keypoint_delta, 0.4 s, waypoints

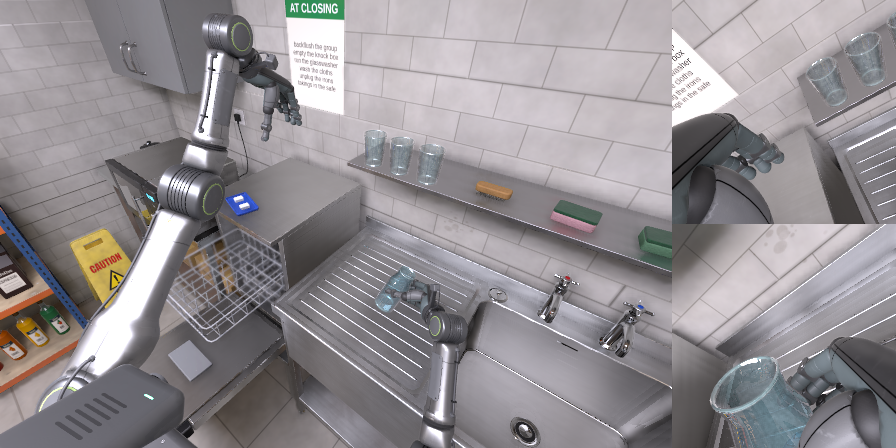R 196 778 703, -75 30 59, 66 32 68, 63, tips 17 16 148, 24 97 149, 4 96 149, -15 95 144, -33 93 130. L -145 282 816, 0 100 0, -49 0 -87, 114, tips 18 13 147, 25 -124 148, 5 -124 149, -15 -125 145, -33 -123 122. Camera 913, 0 59 81, 100 1 0

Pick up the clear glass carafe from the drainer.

R591532352531425553501459510t502530495i500485498m501490498r500496500l500501500 L501500499500500501500499501
